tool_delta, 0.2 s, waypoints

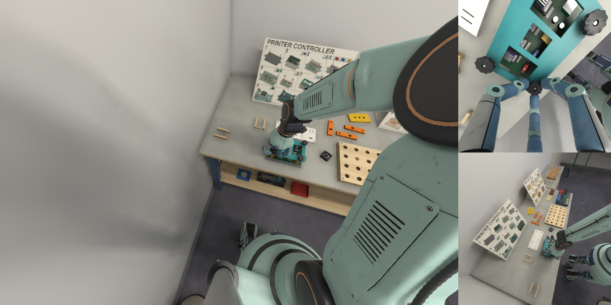R 199 597 312, -1 100 0, -16 0 -99, 24, tips 0 -19 148, 18 10 147, -17 10 147. Base. Camera 669, 0 89 45, 100 0 0

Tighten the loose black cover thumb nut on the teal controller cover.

R500501500500500500484t500499499i500500500m504498500 B500500500
